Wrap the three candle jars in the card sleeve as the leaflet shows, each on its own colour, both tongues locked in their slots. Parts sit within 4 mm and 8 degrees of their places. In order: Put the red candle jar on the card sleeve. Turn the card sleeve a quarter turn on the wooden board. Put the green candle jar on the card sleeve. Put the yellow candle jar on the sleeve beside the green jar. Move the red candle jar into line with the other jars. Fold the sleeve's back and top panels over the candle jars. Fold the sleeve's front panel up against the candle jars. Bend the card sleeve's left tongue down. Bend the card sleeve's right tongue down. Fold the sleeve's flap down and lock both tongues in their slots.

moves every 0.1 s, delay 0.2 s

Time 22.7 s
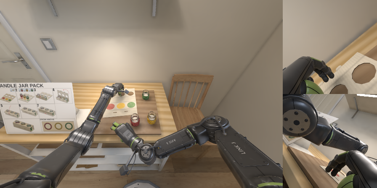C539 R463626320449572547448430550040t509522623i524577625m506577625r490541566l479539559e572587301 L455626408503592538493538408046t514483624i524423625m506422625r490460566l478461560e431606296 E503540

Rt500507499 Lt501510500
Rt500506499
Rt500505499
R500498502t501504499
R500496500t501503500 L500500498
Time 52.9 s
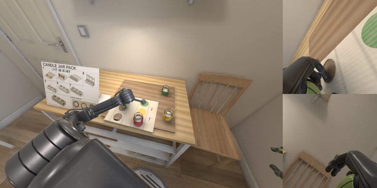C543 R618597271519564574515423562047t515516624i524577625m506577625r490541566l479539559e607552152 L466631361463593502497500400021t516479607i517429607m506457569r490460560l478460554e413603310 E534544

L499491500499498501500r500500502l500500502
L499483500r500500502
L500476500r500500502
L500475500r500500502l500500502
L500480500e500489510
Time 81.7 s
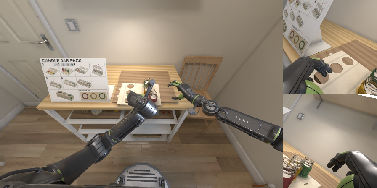C545 R548605359453567558470426560072t515504625i524590625m506590626r490541566l479539560e623580257 L497607349530572563591500457076t515499624i524407626m507407625r490460566l478461559e450617282 E502546

R507501488503498499500 L512500501500503499500e502494508
R505499488504497499500e486531479 L512500501e502494508
R503498488503496499500e488524483 L512501501501502500500e502493508
R503498488503496499500e491516486 L512501501501503500500e502493507
R503498486504496499500 L514501501500503500500e503492509
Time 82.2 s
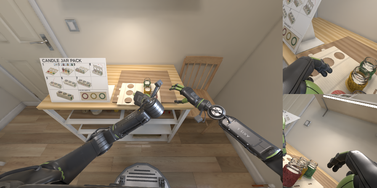C545 R550605353450565558464424554072t515504625i524590625m506590626r490541566l479539560e618595247 L504608350532571562589500454076t515499624i524407626m507407625r490460566l478461559e451614286 E502546

R503499483505494499500 L518501501500503499500e505490511
R502500487504495499500 L514500501e504492508
R500499494 L505499500500501500500
hold
hold
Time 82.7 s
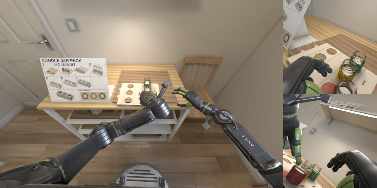C545 R552605346446562558458421545072t515504625i524590625m506590626r490541566l479539560e613603238 L513609351536571561587500450076t515499624i524407626m507407625r490460566l478461559e453610290 E502546

hold
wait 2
L499498498
hold
hold
L502507504e498497503
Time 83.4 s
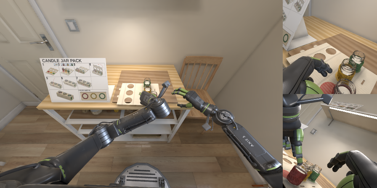C545 R552605345446562557458421545072t515504625i524590625m506590626r490541566l479539560e613603238 L513609351536571561586500449076t515499624i524407626m507407625r490460566l478461559e453610291 E502546

L505515509e497494507
L506518512e497492509
L508517513e499491509
L508515513e501490509
L506512511e502490508
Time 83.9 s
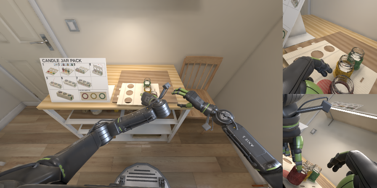C545 R552605345446562557458421545072t515504625i524590625m506590626r490541566l479539560e613603238 L515615355536571561586500450076t515499624i524407626m507407625r490460566l478461559e452607293 E502546

L503507507e501494505
hold
hold
Lt500494500i500505500m500506500
Lt500488500i500511500m500512500
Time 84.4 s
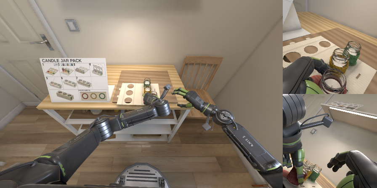C545 R552605345446562557458421545072t515504625i524590625m506590626r490541566l479539560e613603238 L518621360536571561586500449076t515499624i524407626m507407625r490460566l478461559e452604296 E502546

Li500511500m500512500
Lt500489500i500511500m500512500
Lt500490500i500511500
Lt499502500i500505500m499500500
Lt500497500i500501500m499503499
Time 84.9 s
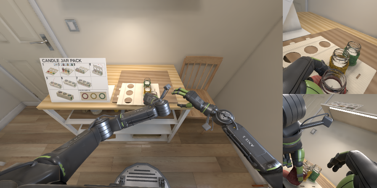C545 R552605345446562557458421545072t515504625i524590625m506590626r490541566l479539560e613603238 L518621360536571561586500449052t515487625i524420626m507420626r490460566l478461559e452604296 E502546

Lt500488498i499504499m499506498r500499498l501500499
Lt501478497i499508499m500510498r500500497l501500497
Lt501478496i499509498m500510497
Lt501477496i499512498m500513497r500500497
Lr500500497l500500498
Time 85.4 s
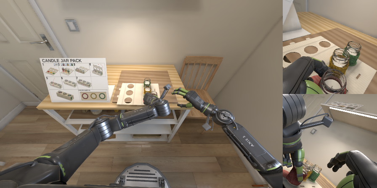C545 R552605345446562557458421545072t515504625i524590625m506590626r490541566l479539560e613603238 L518621360536571561586500449050t515486624i524422626m506421625r490460564l479461557e452604296 E502546

Ll500500498
Lr500500497l500499498
hold
R498500500t500505500i500494500m500494500 L499497499r500499497l500499498
R491504502t500511500i500488500m500488500 L498490499
R483508506t500511500 L496483499501501500500
R475513509t500503500i500499500m500499500 L492485500501507500500t502477496r500499498l500499498
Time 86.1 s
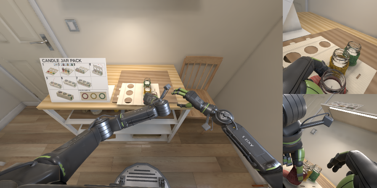C545 R551606346446562557458421545067t515506625i523587625m506587626r490541566l479539560e613604238 L518620360536571561586500449049t515486624i524423625m506421625r490460559l479459553e452604296 E502546

R469516509t500510499i500496500m500496499r500500498l500500498 L490492500500512500500
R471514507t500500499i500499500m500498500r500499500l501500500 L488496500500515500500
R479510505500499500500t500508499i500493500m500493499r500500499l500500499 L488497500500516500500r499499499e465498501
R490505502t500499500i500499500m501500500r500500501l500500501 L488498500500517500500e464496501
R497500499t500499501 L489498500500517500500e466496499
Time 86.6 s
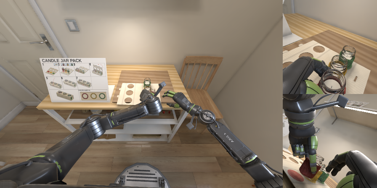C545 R537614351446562557458421545046t515517624i524578625m506577625r490540565l479539559e607609246 L514615360548571552573500432049t515486624i524423625m506421625r490458556l478458551e439603297 E502546

L489499500500516500500e468495497
L490499500500514500500e472494497
L491502500500510499500
L492505499500505499500
L495503499500502500500
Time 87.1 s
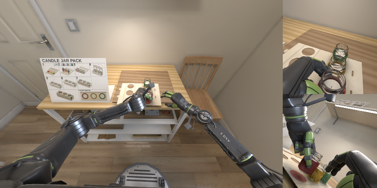C545 R537615351446562557458421545047t515516625i524577625m507578625r490540566l478539559e606609246 L509616359560571538553500415049t515486624i524423625m506421625r490458556l478458551e425601296 E502546

hold
L499499499
hold
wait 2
R497505503 L499503499
R494511507 L499507499
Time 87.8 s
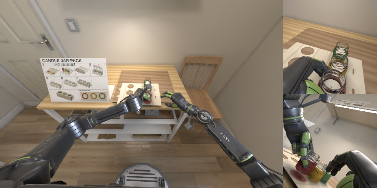C545 R537615351445562557458421545047t515516625i524577625m507578625r490540566l478539559e606609246 L508617359561571536550500414049t515486624i524423625m506421625r490458556l478458551e421601295 E502546

R493514508 L499507499
R494513508 L499506499
R496510505501501500500 L499507499
R498507501 L499507499
R499507500 L499507499
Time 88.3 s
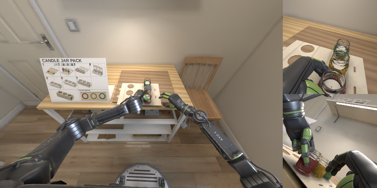C545 R534621355445561557458421545047t515516625i524577625m507578625r490540566l478539559e599615248 L508621359561571536550500414049t515486624i524423625m506421625r490458556l478458551e421603294 E502546

R500506501
hold
hold
R499502500t499495500
hold
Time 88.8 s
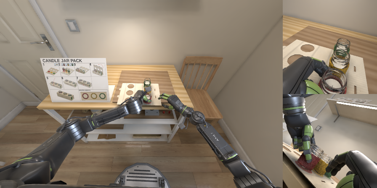C545 R534624355446561558458421545043t515520624i524577625m507578625r490540566l478539559e597617248 L508621360561570536550501414049t517486624i524423625m506422625r490458556l478458551e421603294 E502546

R498501500t499493500
R495499501 Lt499477496m500511498r500499500
R492497501t499492500
R489497501
R488497501t500494500e499499505
R488493500e503496507
R488487501t503498501e509491510
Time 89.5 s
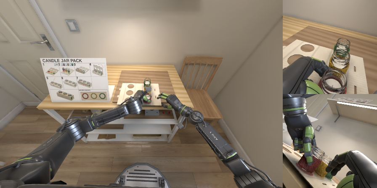C545 R531623356446561558458421545049t513514624i524577625m507578625r490540566l478539559e598616250 L508621360561570536550501414049t517486624i524423625m507422625r490457556l478458551e421603294 E502546

R489481503500500500500e514484516
R488478504t504505501e518478521 Lt498477496
R486481503t504508501e519473523
R485485501t503510500e509483517
R485487501t503511500e493504506
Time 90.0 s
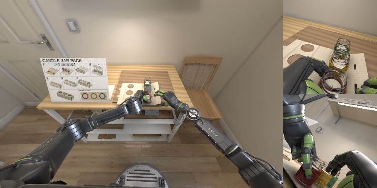C545 R525615357446562558458421545056t514507624i524577625m507578625r490540566l478539559e606606259 L508621360561570536551501414049t517486624i524423625m507422625r490457556l478458551e421603294 E502546

R483489501t503513500e478521499
R486492501t503513499e474524496
R497497501t503512499e486514494
R508502499t503511499e500503493
R515508496e508498490
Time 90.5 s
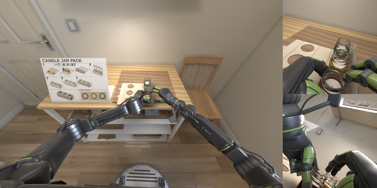C545 R518611357446562557457421545050t515513625i524577625m507578625r490540566l478539559e599611260 L508621360561570536550500414049t517486624i524423625m507422625r490457556l478458551e421603294 E502546

R516511494e511496488 L500505499
R513510494t501502500 L499501499
R509508495t500499500 L499498499
R503505497t500497500 L500498499
R500501499t500496500
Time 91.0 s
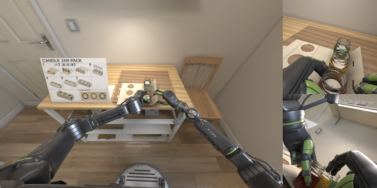C545 R526615355446561558458421545040t517523624i524577625m507578625r490540566l478539559e602612253 L508621359561571536550500414049t516486624i524423625m507421625r490457556l478458551e421603294 E502546

Rt499495500
Rt499496500
L499499499
hold
hold
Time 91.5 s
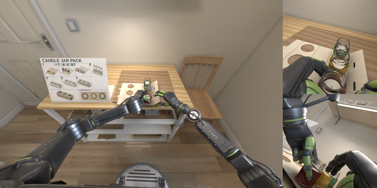C545 R526616354446561558458421545046t516517624i524577625m507578625r490540566l478539559e601612253 L508621359561571536551500414049t515486624i524423625m507421625r490457556l478458551e421603294 E502546

hold
Lt500489498i499506499m500506499
Lt501500500i500501500m500501500
Lt500502500i500498500m500498500
Lt500503500i500495500m500495500
Lt500509500i500488500m500489500r500501502l500501501
Lt500509500i500488500r500502504l501503503
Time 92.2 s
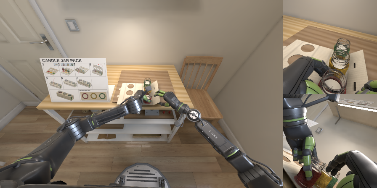C545 R526616354446561557458421545046t516516624i524577625m507578625r490540566l478539559e602612253 L508621359561571536551500414053t515489624i524421625m507420625r490457556l478458551e421603294 E502546

Lt500506500i500493500r500501503l501502505
Lt500501500m500499500r500501506l500501503
R500498498500502501500t499488500i500512500m500511500 L496495498l500500502e496496502
R501496496501505504500t499479500i500520500m500520500 L491487495r500501505l500500502e491493502
R502494494502508507500e500503488 L484479492t500488500i499512500m499512500r500500504l501500504e485492501
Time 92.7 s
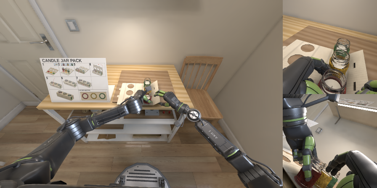C545 R526616354446561558459421545050t515515624i524579626m507580625r490540566l478539559e602612252 L508620359561571536551500414071t515496624i524410625m507410625r490459563l478461555e420602294 E502546

R501493492503510510500t500488500i500511500e509495492 L478472491e480489500
R501493490503512511500e514489496 L476476495503503502500t500498500i500501500m500503500r500500501
R502492491504513511500i500501500e504498492 L478486503508507505500t501494500i500502500m500502500r500500499
R502495493503513511500e492510487 L480495509511509507500t500497500i500503500m500502500r500501500
R499495493503513512500e484517486 L480500512512510508500t500493499m500506499r500500499
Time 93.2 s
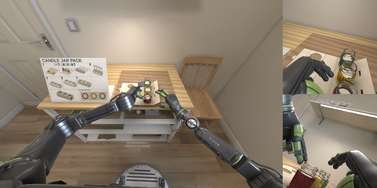C545 R528613351449550570480414547089t515495624i524599626m507598625r490540566l478539559e605610249 L498610357560571536548504412055t515488624i524418626m506419626r490459566l479461559e412598294 E502546

R497496493502513511500 L479502512513511508500t501487498i500509499m500509498r500500497l500500498
R495496494501512511500 L478502510513511507500t500496500i500502500m500503500r500500499l500500501
R494497496499512512500 L477502507512510507500t500503501i500499500m500498501r500500501l500500501
R493499497498513512500 L477502505512510507500
R492500497497513512500 L478503503512511508500m500497500
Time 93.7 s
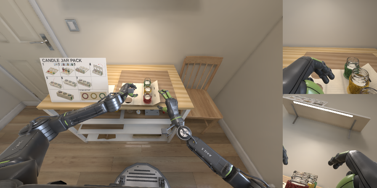C545 R527611348459537583514412546088t515495624i524598626m507598625r490540566l478539559e594620241 L485611363557570542525533409039t515479624i523424625m506425625r490460565l479461559e396592286 E502546

R490501497497512512500 L478503501512511508500t500502500
R490501498497512511500 L477502499512510507500
R490502498497512511500 L478502497513510507500
R490501499497513512500 L478503495513510508500
R490502499497513512500e464508501 L479503492512510508500
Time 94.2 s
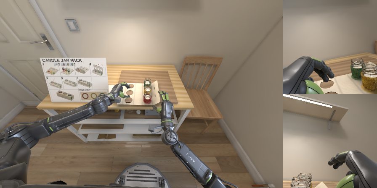C545 R523612348470534589541420544088t515495624i524598626m507598625r490540566l478539559e579627238 L474612364556569546503554416046t515484625i523422625m506422625r490460566l479461560e387589278 E502546

R490502500497512512500e471504508 L480503490512511507500
R490502503496512512500e473502513 L481503489512511507500
R489503506495512511500e472501517 L482503487512511508500
R488505508495512511500e472499520 L482503485512511508500
R489505509495511509500e474498520 L482504484511510507500
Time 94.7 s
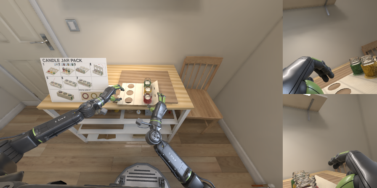C545 R517614349485536592569437535088t515495624i524598626m507598625r490540566l478539559e558631242 L462614359556565551476572435047t515484625i523422625m506422625r490460566l479461560e380593262 E502546

R492504509495508506500e480497517 L483504484511510507500e509524471
R496502506497505504500e487498511 L486502486510509507500e509519477
R499500502499502502500e494499504 L490501489508507505500e506512484
Re499500501 L494500493505504503500
L498499497
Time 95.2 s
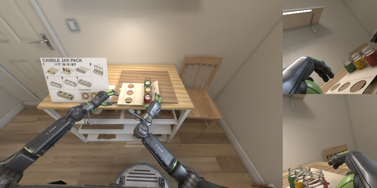C545 R513616353494540591580447529088t515495624i524598626m507598625r490540566l478539559e549630249 L454616352557562553457578454047t515484625i523422625m506422625r490460566l479461560e384602250 E502546

hold
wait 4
R502500500 L502499500
L503499500
hold
hold
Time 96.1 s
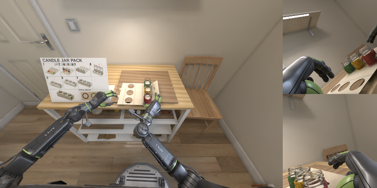C545 R513616353493541591580447529088t515495624i524598626m507598625r490540566l478539559e549630249 L453616351557562554455579457047t515484625i523422625m506422625r490460566l479461560e384603248 E502546

hold
R501505503 L504506505
R501510507 L508513510
R501510508 L508513509501501500500
R501508505 L506511506
R501508502 L503509503500500500500
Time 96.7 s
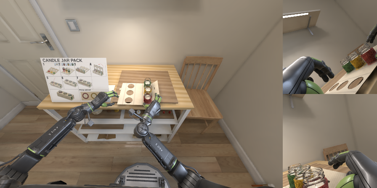C545 R514619355493540591580447529088t515495624i524598626m507598625r490540566l478539559e549630251 L455620354557562554455579458047t515484625i523422625m506422625r490460566l479461560e388607251 E502546

R501508501 L501507501
R501506500t495497499 L500504500
Rt492495499
R501504501t490494498
Rt489493498 Lt499503500
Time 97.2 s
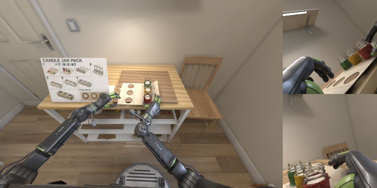C545 R513621356493540591580448529084t521499625i524598626m507598625r490540566l478539559e549630251 L455624355558561554455579458045t515482624i523422625m506422625r490460566l479461560e390609252 E502546

Rt488492497 L502500501t499504500
Rt486492497 L506498501
Rt486491497 L510496501t500505500
Rt485490497 L512496501t500504500
Rt484490497 L513495501
Rt483490496 L512491500
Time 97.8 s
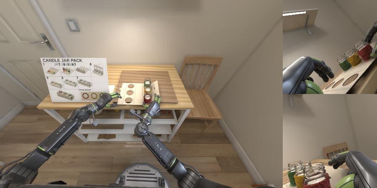C545 R513621356493540592581448529085t520499625i524598626m507598625r490540566l478539559e549630251 L458623355558562554455579458048t514485624i523422625m506422625r490460566l479461560e390609252 E502546

Rt483489496 L511486500t501499500
Rt482489495 L509481501501501499500
Rt482489495 L509476502502502498500t501498500
Rt481488495 L510471502503502497500t501497500
Rt481488495 L512467502504503496500t500499500i500505500m500505500
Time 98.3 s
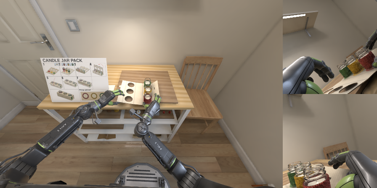C545 R513621356493539592581449528086t518498625i524598626m507598625r490540566l478539559e549630251 L463616355559560554456580459049t515487624i523422625m506422625r490460566l479461560e389606256 E502546

Rt480488494 L517466502504505495500
Rt480487493 L522466502504506495500i500505500m500505500e508501515
Rt480487493 L526469501504507495500i501500500m500499500e510502517
Rt480487493 L527474500503508496500t500492500i500502500m500501500r500500499l500500499e510501518
Rt480486493 L523481500502507497500t501485499i499505499m500505499r500500497l500500497
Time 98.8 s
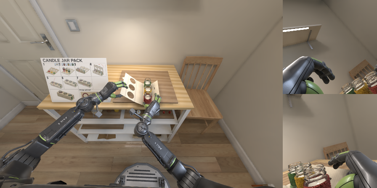C545 R513621356493539592581449528086t517497625i524598626m507598625r490540566l478539559e549630251 L474597356569550552460586470045t515487624i524428625m506427625r490460566l479461560e390604264 E502546

R502507499498500498500t479486493 L518486500501505498500t502478496i499509498m500509497l501500497
R502505499498501500500e502500502 L510492500t502481496i499508498m500508497r500500497
R502502498498502503500t479487492e502499504 L504497500t501483496i500509498m500509498r500500497l501499498
R501499497499504506500e500498507 Lt500496500i500504500m500504500l500500498
R500497497499505509500e498497510 Lt499511503i501493502m500494503r500499503l500500502
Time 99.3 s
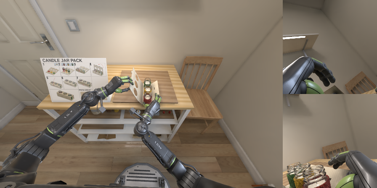C545 R514620356493539592584453527089t513494624i524598626m507598625r490540566l478539559e548630252 L482591356574547547460588475015t516466621i523437623m506436622r490460562l479460556e393603270 E502546

R497496497499505511500t486492494e497497511 Lt499516504l500501503
R495496497499505512500t491495496e495496511 Lt499516503l500501503
R495495497500505513500t497499498e494496512 Lt500510502r500500502l500500502
R494494497500505512500t504501501e494496512 L503498499500501500500
R495495498500504510500t507500501e494496510 L511496499500504500500t501501500r500501501
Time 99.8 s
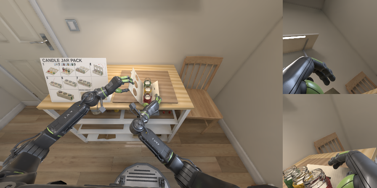C545 R512618355493538592595473518095t495488618i524598626m507598625r490540566l478539559e546628258 L482591356574547547460588475036t514481625i524430625m506430625r490459565l479461559e393603269 E502546

R497496499500503507500t508499502e496496507 L520493499500507500500t501498500
R499498499500502504500t508498501e498498504 L527493499500509501500t502496500
Rt507498501 L531495499499511502500t502496500
Rt506498500 L532499499498511504500t502496500
Rt505497500 L531502500497510507500t502496499
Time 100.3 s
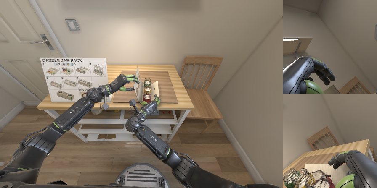C545 R510616354494538592598484513091t505493622i524598626m507598625r490540566l478539559e544626261 L492588355580548536456587480035t514480625i524430625m506430625r490460566l479461560e398602278 E502546

Rt503497499 L528507502497509510500t503497499
L525511504496507512500
Rt502496499 L519511504496504512500
Rt504495500 L512510505497501510500m500504499
Rt505496500 L506507504499500506500t499499500i499503499
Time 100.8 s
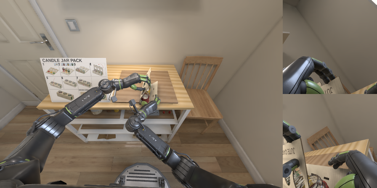C545 R510617355494538592598484513088t507495622i524598626m507598625r490540566l478539559e544626261 L506592356574564520438576483032t517474624i524428626m507427626r490460566l479461560e403591293 E502546

L501504502t498495499i499505499m500505498r500500498l500500498
Rt503499500 Lr500500497
Ll501500497
Rt502500501 Lr500500497
Rt502500501 L500499499t499506501i500501500m500499501r500500502l500500502
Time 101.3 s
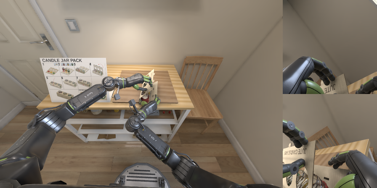C545 R510616354494538592598483513090t510494622i524598626m507598625r490540566l478539559e544626261 L508594357570568519434573482024t516470623i523430625m507431624r490460564l479461558e404589294 E502546

Rt502501501 L493498497500501500500r500500502l500500502
Rt499502500 L490497497500502501500
Rt501501501 L494498498500501501500t500503501r500500501l500500501
Rt502501501 Li500504500r500500501
Rt503500501
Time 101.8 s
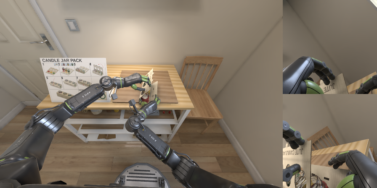C545 R510616354494538592598484513088t512495623i524598626m507598625r490540566l478539559e544626261 L505594356570569518434573483031t515475624i524427626m507430625r490460565l479461559e402588294 E502546

L501499499i500505499
Li500506499
Rt501500500 Li500506499
Li500506499
Li499507499
hold
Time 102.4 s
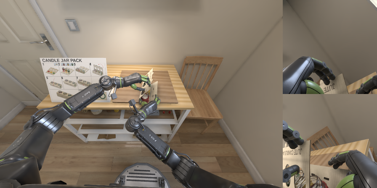C545 R510616354494538592598484513088t515495624i524598626m507598625r490540566l478539559e544626261 L504593356570569518434573483032t515477624i525428626m507430625r490460566l478461559e402588294 E502546

hold
R500498499 L500501499i499507498
Rt500503500i500498500m499497500e504499505 L498502498
R499498498500502502500t500506500i500496500m499495500 L492501497500501501500
R498499497500505503500t500506500i500496500m500495500e494496507 L487499496500502502500
